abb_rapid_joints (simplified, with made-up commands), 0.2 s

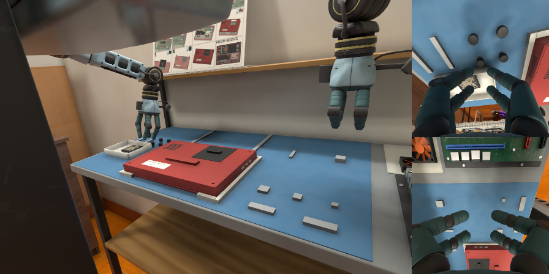R joints 85 65 -109 125 -105 72 63, 369 -226 930, 0 0 -100, -100 0 0, 30, tips 19 -23 109, 19 23 109, -19 23 109, -19 -23 109. L joints 62 65 -89 84 -98 81 -83, 400 413 855, -29 6 -96, -24 -97 0, 21, tips 19 19 131, 19 -19 131, -19 -19 131, -19 20 131. Torso joints 781. Base. Camera -114 -250 1073, 76 57 -30, 57 -81 -11
T_ROB_R: MoveAbsJ [85.3,64.5,-108.6,124.9,-105.4,72.3,63.0], v10, fine, tool0;
T_ROB_R: g_MoveTo 29.9;
T_ROB_R: Set_thumb [18.6,-23.1,108.6];
T_ROB_R: Set_index [18.6,23.0,108.8];
T_ROB_R: Set_middle [-18.6,23.2,108.5];
T_ROB_R: Set_ring [-18.6,-23.5,108.9];
T_ROB_L: MoveAbsJ [61.7,64.6,-88.8,83.8,-97.6,81.4,-83.1], v10, fine, tool0;
T_ROB_L: g_MoveTo 21.4;
T_ROB_L: Set_thumb [18.6,18.6,131.3];
T_ROB_L: Set_index [18.6,-19.0,130.9];
T_ROB_L: Set_middle [-18.6,-18.9,131.2];
T_ROB_L: Set_ring [-18.6,19.5,131.2];
Set_torso [780.7];
Set_base [0.0,0.0,0.0];

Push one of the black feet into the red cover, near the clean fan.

T_ROB_R: MoveAbsJ [85.3,64.5,-108.6,124.8,-105.4,72.3,63.0], v10, fine, tool0;
T_ROB_R: Set_thumb [18.6,-22.4,108.1];
T_ROB_R: Set_index [18.6,23.3,108.4];
T_ROB_R: Set_middle [-18.6,23.0,108.4];
T_ROB_R: Set_ring [-18.6,-23.6,108.4];
T_ROB_L: MoveAbsJ [60.1,62.8,-89.3,81.3,-98.3,79.3,-82.6], v80, fine, tool0;
T_ROB_L: g_MoveTo 21.3;
T_ROB_L: Set_index [18.6,-19.6,131.2];
T_ROB_L: Set_middle [-18.6,-18.8,131.3];
T_ROB_L: Set_ring [-18.6,19.8,131.3];
Set_base [-0.1,0.0,0.0];
